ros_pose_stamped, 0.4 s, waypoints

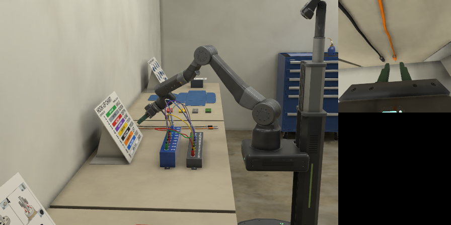R 754 -312 850, 77 -1 -64, 2 100 0, 28. Base. Camera 380 1944 1487, 8 -96 -25, -100 -8 -2
pose: {position: {x: 0.7543, y: -0.3118, z: 0.8498}, orientation: {x: 0.009, y: 0.906, z: -0.002, w: 0.422}}
gripper: {position: 0.0276}
base: {forward: 0.0000, left: 0.0000, turn_left: 0.000}

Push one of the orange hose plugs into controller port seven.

pose: {position: {x: 0.7876, y: -0.3109, z: 0.8165}, orientation: {x: -0.002, y: 0.906, z: -0.002, w: 0.424}}
base: {forward: 0.0000, left: -0.0001, turn_left: 0.000}
